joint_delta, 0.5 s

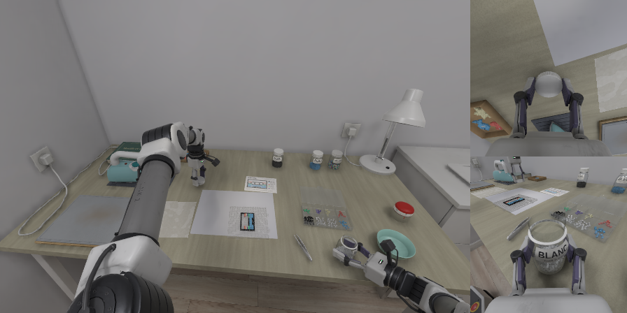R joints 86 -20 41 95 -64 46, 656 181 36, 4 97 -24, 100 -4 -1, 55. L joints 110 56 42 -20 -60 71, 477 772 45, 0 0 -100, -91 -42 0, 48. Torso joints 589. Camera 113 74 672, 53 65 -55, 77 -64 0

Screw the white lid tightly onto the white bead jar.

R500500500500501500494 L722478761290529777490
